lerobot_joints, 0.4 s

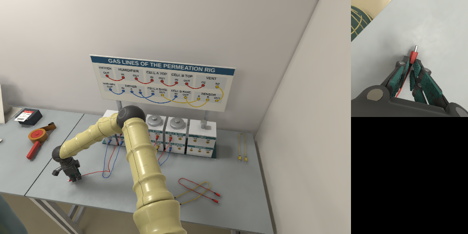R joints 96 3 53 83 -78 -54 -25, 739 147 889, 1 0 -100, 99 15 1, 13. Torso joints 817. Camera -8 -194 1945, 69 -25 -68, -32 -95 3
{"j1.pos": 95.6, "j2.pos": 3.4, "j3.pos": 52.6, "j4.pos": 82.8, "j5.pos": -78.4, "j6.pos": -53.9, "j7.pos": -24.8, "grip.pos": 12, "t1.pos": 817.1}

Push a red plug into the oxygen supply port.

{"j1.pos": 100.5, "j2.pos": 7.0, "j3.pos": 51.9, "j4.pos": 86.2, "j5.pos": -74.4, "j6.pos": -54.5, "j7.pos": -4.5, "grip.pos": 0, "t1.pos": 819.0}
